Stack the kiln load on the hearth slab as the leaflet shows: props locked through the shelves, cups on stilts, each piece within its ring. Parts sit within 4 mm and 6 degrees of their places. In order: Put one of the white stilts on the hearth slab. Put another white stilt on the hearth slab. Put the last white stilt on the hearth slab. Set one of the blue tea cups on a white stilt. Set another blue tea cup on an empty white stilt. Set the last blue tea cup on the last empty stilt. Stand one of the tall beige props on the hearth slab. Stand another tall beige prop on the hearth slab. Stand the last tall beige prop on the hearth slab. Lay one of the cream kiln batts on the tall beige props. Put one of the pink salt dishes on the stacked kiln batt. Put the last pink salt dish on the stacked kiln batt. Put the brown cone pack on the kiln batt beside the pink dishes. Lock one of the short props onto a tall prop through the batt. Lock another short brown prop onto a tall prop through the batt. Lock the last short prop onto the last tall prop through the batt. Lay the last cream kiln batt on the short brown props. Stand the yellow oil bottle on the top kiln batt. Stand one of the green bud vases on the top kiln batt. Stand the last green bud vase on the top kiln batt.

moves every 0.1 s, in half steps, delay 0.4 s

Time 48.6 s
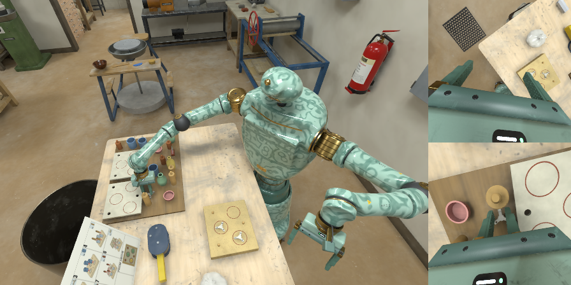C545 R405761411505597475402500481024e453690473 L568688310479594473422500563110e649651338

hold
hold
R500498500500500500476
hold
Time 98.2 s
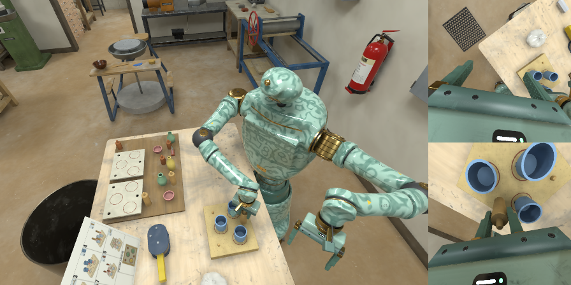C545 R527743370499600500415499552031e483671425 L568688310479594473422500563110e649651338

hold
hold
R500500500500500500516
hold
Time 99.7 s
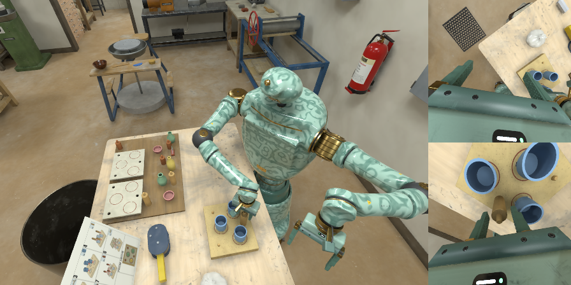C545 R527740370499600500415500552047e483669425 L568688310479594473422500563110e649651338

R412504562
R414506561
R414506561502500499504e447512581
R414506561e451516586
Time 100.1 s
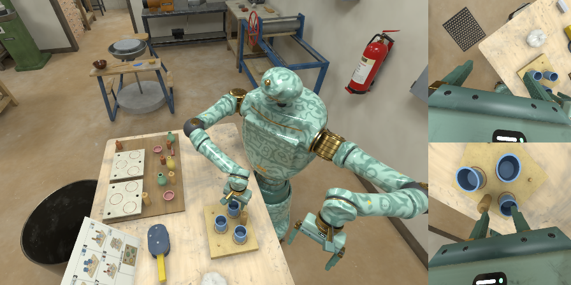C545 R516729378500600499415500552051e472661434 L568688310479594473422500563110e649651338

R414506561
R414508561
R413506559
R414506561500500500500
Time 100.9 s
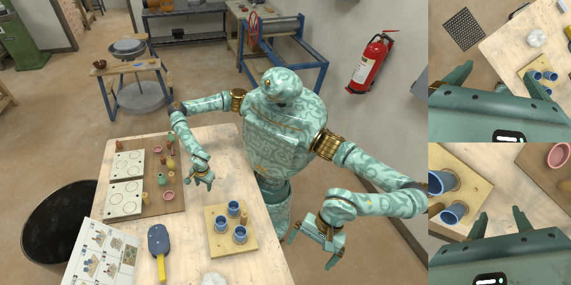C545 R475732406500600500414500552054e449665475 L568688310479594473422500563110e649651338

R415504559
R417506558
R421506555
R436508544
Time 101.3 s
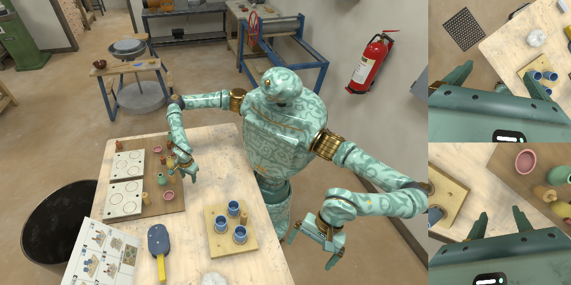C545 R456733419501600500414500552054e448667492 L568688310479594473422500563110e649651338

R457508530
R477504515
hold
hold
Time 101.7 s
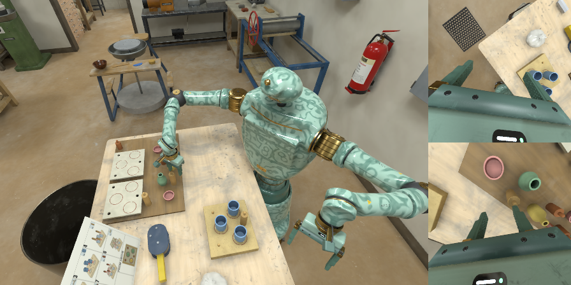C545 R440735431501600500414500552054e449668501 L568688310479594473422500563110e649651338

hold
hold
hold
hold
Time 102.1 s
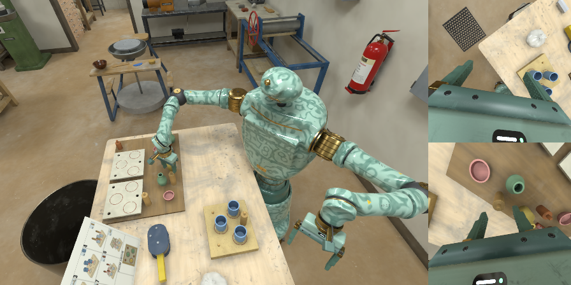C545 R434736435500600500415500552054e449669504 L568688310479594473422500563110e649651338

hold
R501526498498500501500
R501554496
R499562498
R498556501
R501542502
R502528501
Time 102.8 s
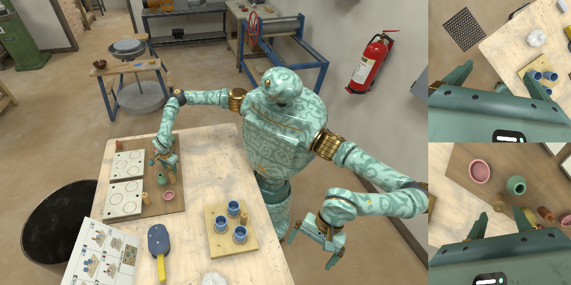C545 R435742434500600500414500552054e449671503 L568688310479594473422500563110e649651338

R502514499
R500504500
hold
R501498502500502500460
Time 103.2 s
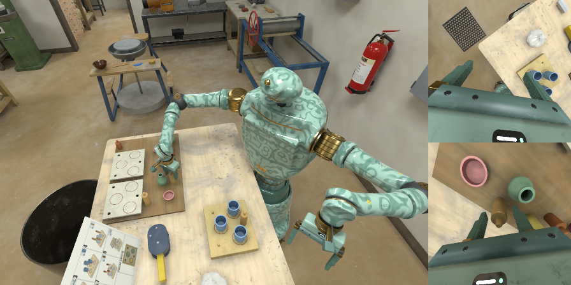C545 R434751434500600500414500552054e449675502 L568688310479594473422500563110e649651338

R501498502500502500460
R500500500500500500465
hold
hold
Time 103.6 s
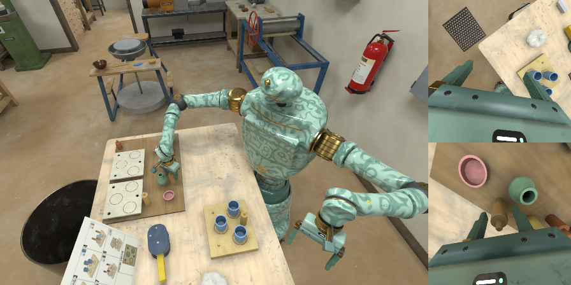C545 R434752434500600500415500552035e449676502 L568688310479594473422500563110e649651338

hold
R512480490
R529460477
R550460458
R566472443
R575480436e495484441
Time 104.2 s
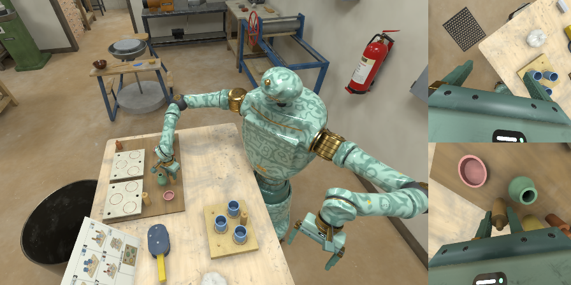C545 R434752434500600500415500552031e449676501 L568688310479594473422500563110e649651338

R576480433e497486436
R575480436e502490430
R577482435
R575482436
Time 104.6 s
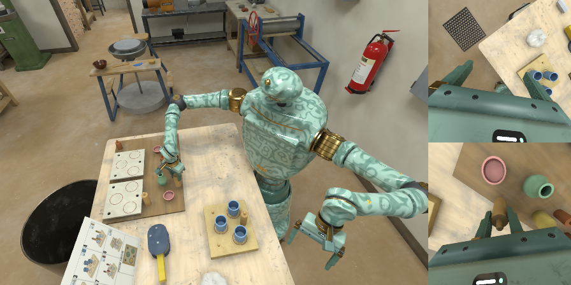C545 R446745423500600500415500552031e448672492 L568688310479594473422501563110e649651338

R575482436
R575482436
R575482436
R575482436
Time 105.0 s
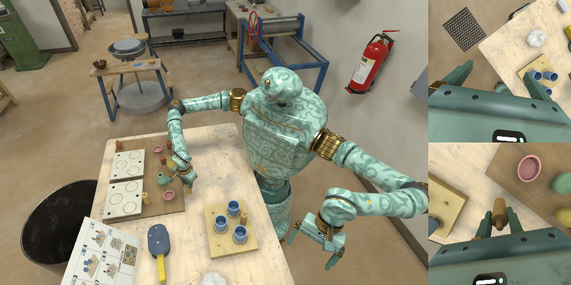C545 R461741411500600500415500552031e449670480 L568688310479594473422501563110e649651338

R571482439500498500500
R557484452
R538488468
R518494484
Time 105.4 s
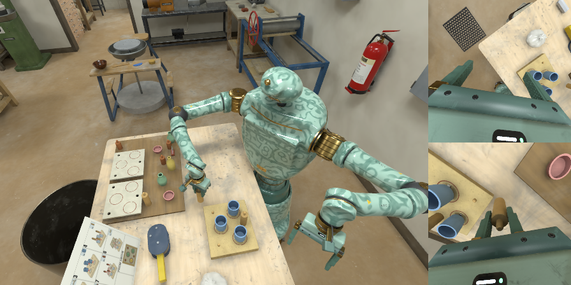C545 R479737394500600500415500552031e455668458 L568688310479594473422501563110e649651338

hold
hold
hold
hold
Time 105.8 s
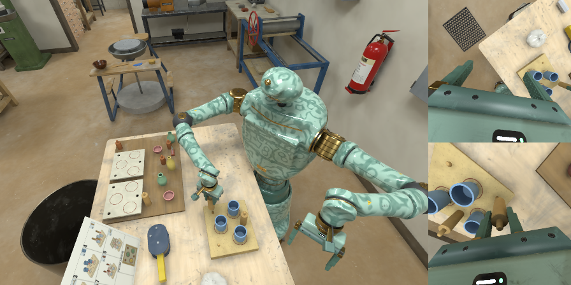C545 R490735385500600500414500552031e460666449 L568688310479594473422501563110e649651338

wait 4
R501520502
R500540500
R500542500
R502534499
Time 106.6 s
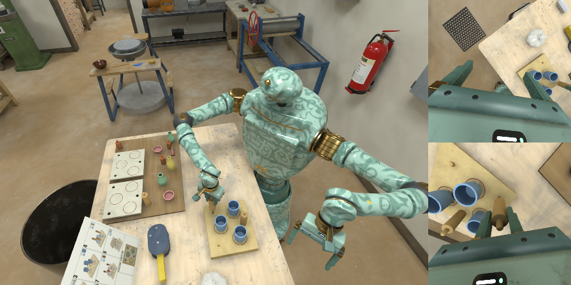C545 R490735384500600500414500552031e460666449 L568688310479594473422500563110e649651338

R502526499
R500520500
R501510502
R501502502
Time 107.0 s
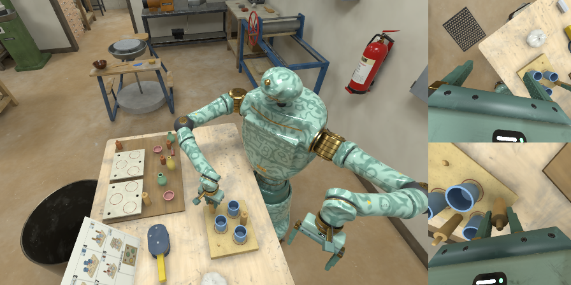C545 R490743384500600500414500552031e460672448 L568688310479594473422500563110e649651338

hold
hold
R501500502500500500516
hold
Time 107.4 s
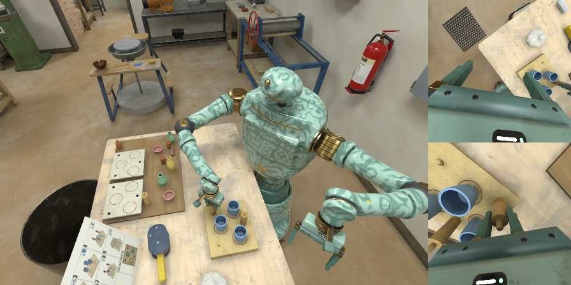C545 R490746384500600500414500552031e461674448 L568688310479594473422500563110e649651338

hold
hold
R500498500
hold
hold
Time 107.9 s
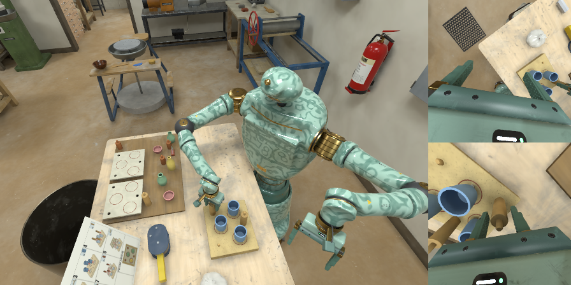C545 R490746384500600500414500552047e461674448 L568688310479594473422500563110e649651338

hold
R500472500
R498444501
R487424504498500501500
R469422509498500501500
R439448514497500503500
R411480518493500504504
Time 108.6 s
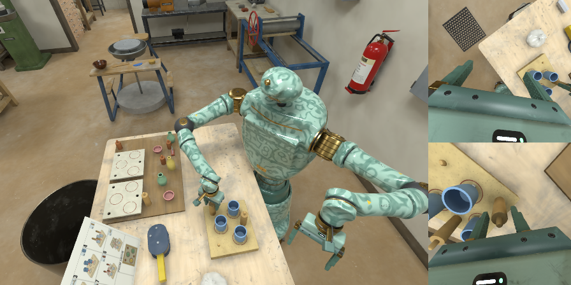C545 R490742384500600500414500552047e460672448 L568688310479594473422500563110e649651338

R399500520493500504500
R400506522493502504500
R399506520493502504500
R399506520493500504505
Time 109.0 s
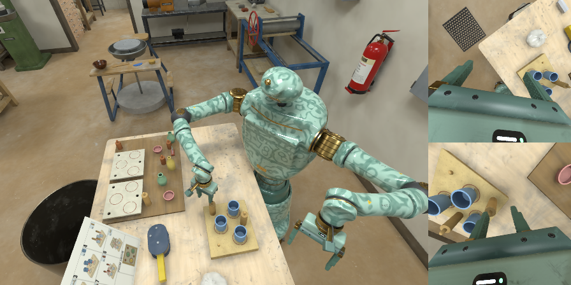C545 R477729387498600496414500552052e455664457 L568688310479594473422500563110e649651338

R398508520492500507500
R399508520492500507500
R402508521492500507500
R401506519491500505500
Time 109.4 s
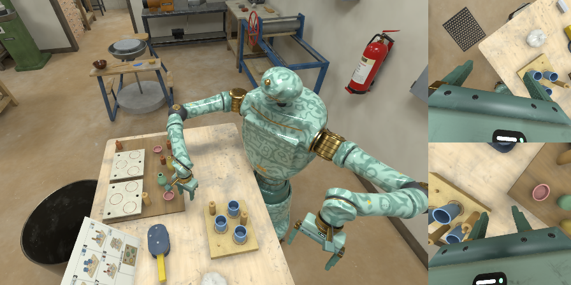C545 R458731391496600492415501552057e452666465 L568688310479594473422500563110e649651338

R398506520491500505500
R399506520492500507500
R401508519492502507500
R407508517493502506500
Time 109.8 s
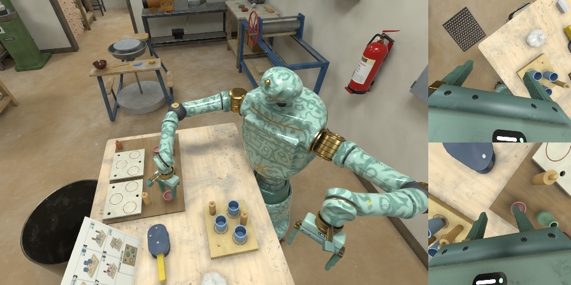C545 R433733396492599485414501552056e449671475 L568688310479594473422500563110e649651338

R425506514493500506500
R448506509
R475504506
hold
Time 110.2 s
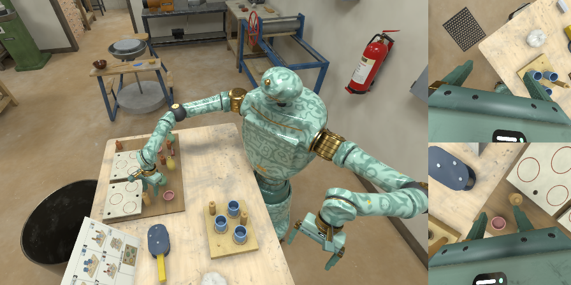C545 R411735401488597480415500552056e450674476 L568688310479594473422500563110e649651338

hold
hold
R500498500
hold
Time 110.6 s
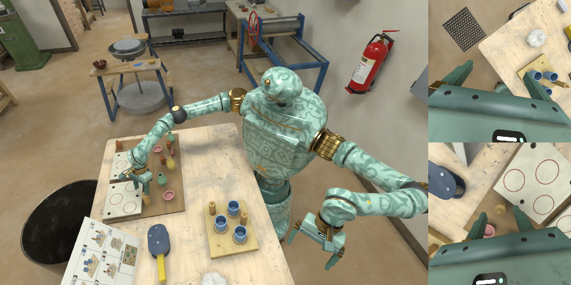C545 R404736402487597478414500552056e450675475 L568688310479594473422500563110e649651338

R501512498498500501500
R501538498
R500556500
R500558500
R500546500
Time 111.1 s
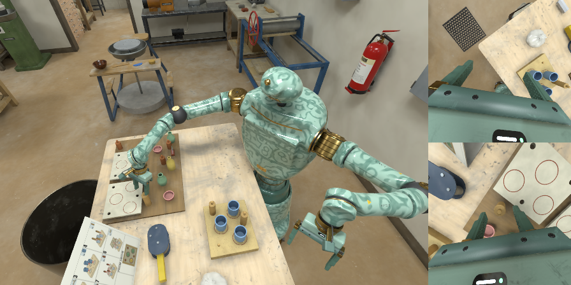C545 R404736402486597478415500552056e450676475 L568688310479594473422500563110e649651338

R502534499
R502522501
hold
hold
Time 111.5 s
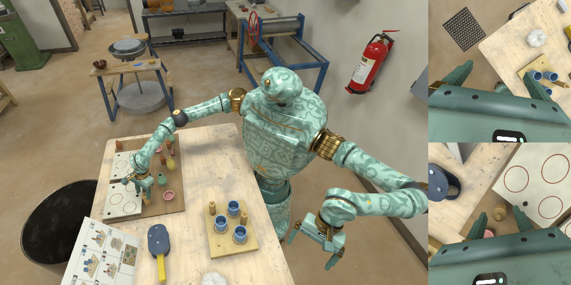C545 R404746402486597478415500552056e451681473 L568688310479594473422501563110e649651338

hold
R500498500500500500460
R500500500500500500460
R501500502500500500460
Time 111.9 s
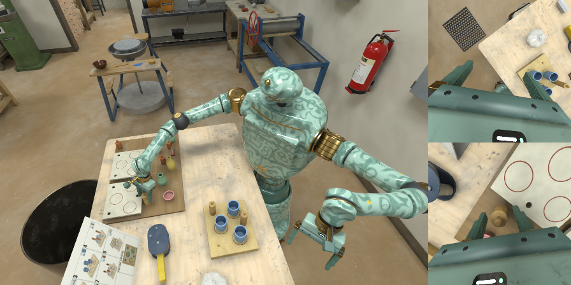C545 R404751402486596478415500552056e452683472 L568688310479594473422500563110e649651338

R501500502
hold
hold
R502472499e493480506
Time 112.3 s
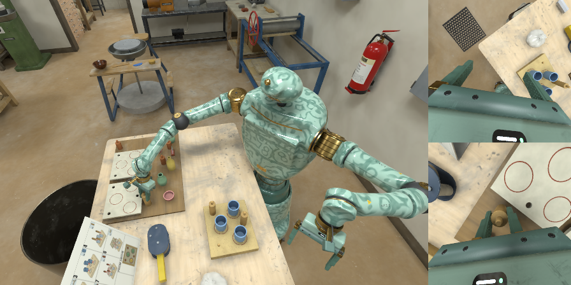C545 R404751401486596478415500552031e452683472 L568688310479594473422500563110e649651338

R509444495
R535438479
R564452462
R581470451
R588486446
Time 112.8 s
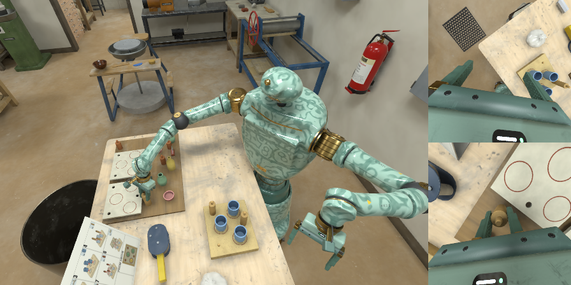C545 R404748401486596478415500552031e451680473 L568688310479594473422500563110e649651338

R592492445499500498500
R592492443e509488462
R590492444
R592492445
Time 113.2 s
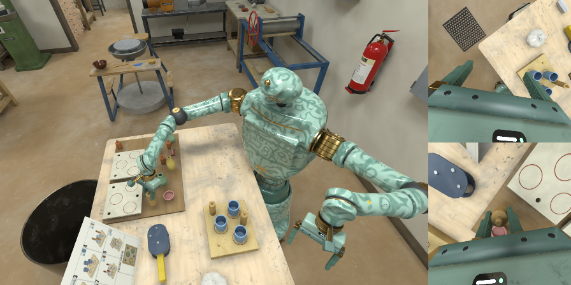C545 R418739393486596478415500552031e451676471 L568688310479594473422500563110e649651338

R590492446
R588492446
R590492446
R590492446
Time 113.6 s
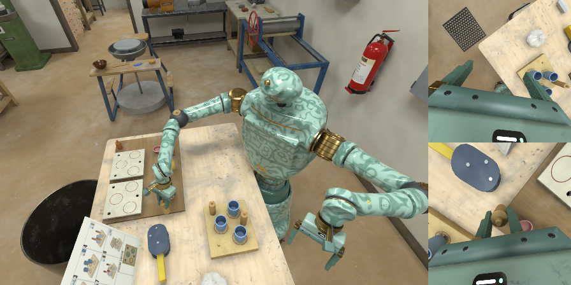C545 R438738380486596477415500552031e453675462 L568688310479594473422501563110e649651338

R590492446
R590492444
R590492444500500500500
R590492446
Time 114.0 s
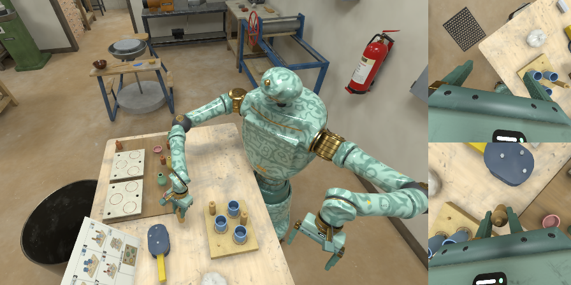C545 R458737368486596477415500552031e459674450 L568688310479594473422501563110e649651338

R588492446e561490438
R583492450
R569492458
R548496471
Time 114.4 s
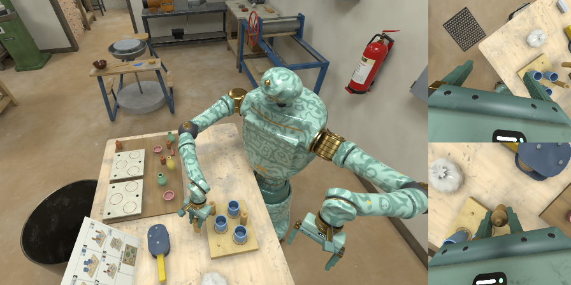C545 R477736355487597478415500552031e470673436 L568688310479594473422501563110e649651338

R525496486
hold
hold
hold
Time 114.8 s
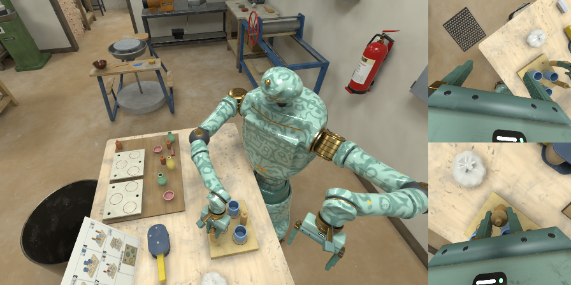C545 R494734345486597478415500552031e482672426 L568688310479594473422501563110e649651338

R503518503
R506538505499500502500
R504542505
R502534501
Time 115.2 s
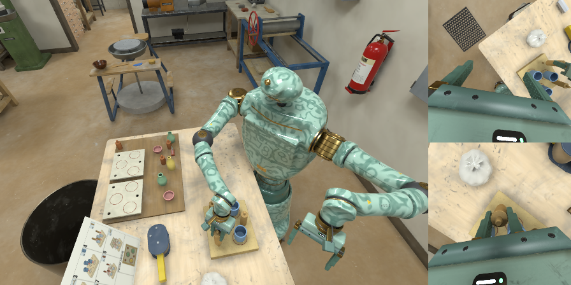C545 R495734344487596477415501552031e483672425 L568688310479594473422501563110e649651338

R501528502
R501520502
R501510502
hold
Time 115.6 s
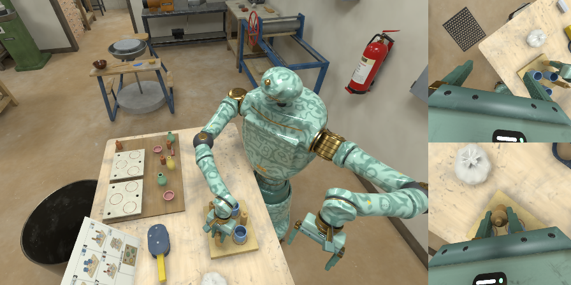C545 R496742344486596477415500552031e484677425 L568688310479594473422500563110e649651338

hold
R500500500500500500516
hold
hold
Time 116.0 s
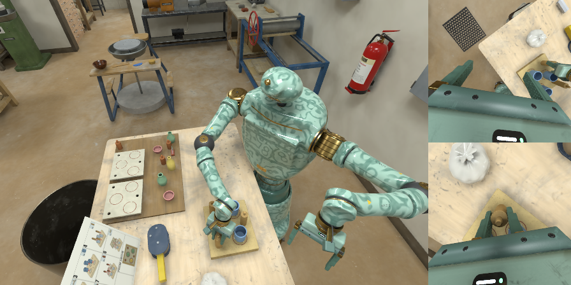C545 R496746344485596477415500552031e484679425 L568688310479594473422500563110e649651338

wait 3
R501474502
R501448502
R501426502
R500416500
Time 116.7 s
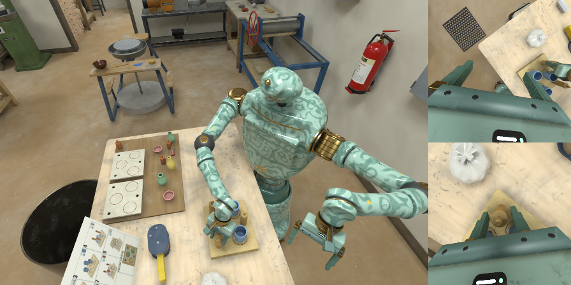C545 R496746344485596477415500552047e484679425 L568688310479594473422500563110e649651338

R500430500
R501450502
R501474502
R500492500
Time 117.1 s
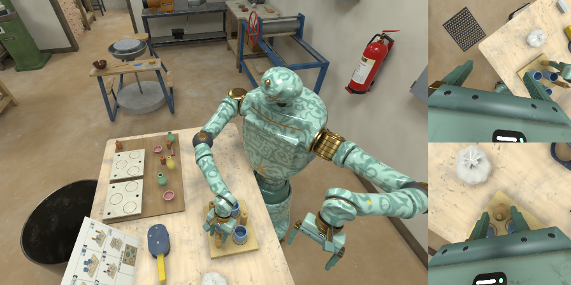C545 R496733344485596476415500552047e482671426 L568688310479594473422500563110e649651338

hold
hold
hold
B500501495
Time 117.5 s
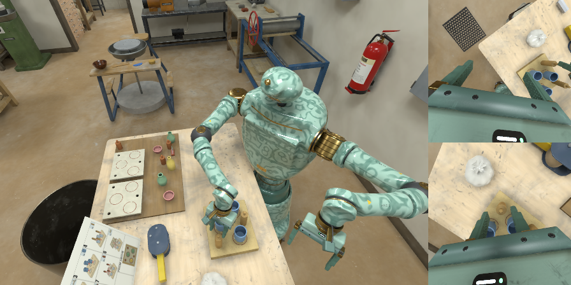C545 R496724344486596476415500552047e482667426 L568688310479594473422500563110e649651338

B501503486
B501505476
B502506467
B502508458
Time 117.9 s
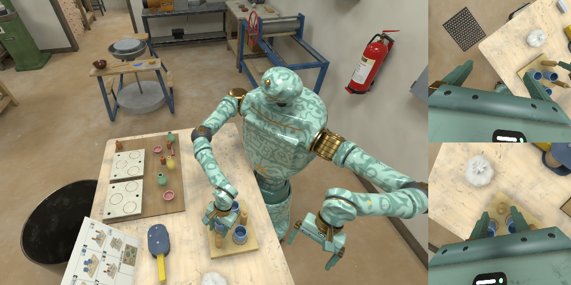C545 R496724345485596477415500553047e482667426 L567688310479594473423500563110e648651338

B503510449
B503511442
B503512436
B504513430
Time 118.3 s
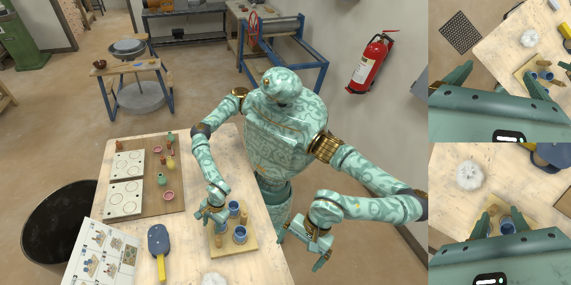C545 R488725350484596478420500559047e481667431 L557688310477594475428500569110e641651332

R501498502 B505514425
B505515423
B504515421
B504515420
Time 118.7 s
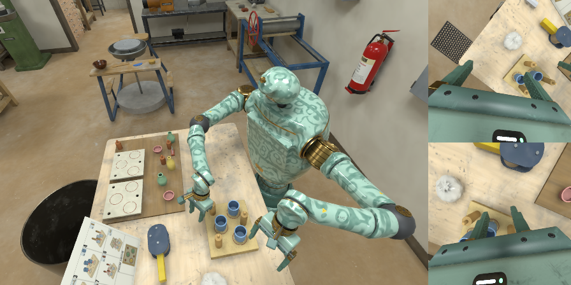C545 R469724368479596482434500575047e479667450 L527688314472594481444500583110e613651317

B505515421
B505515424
B504514428
B503513432
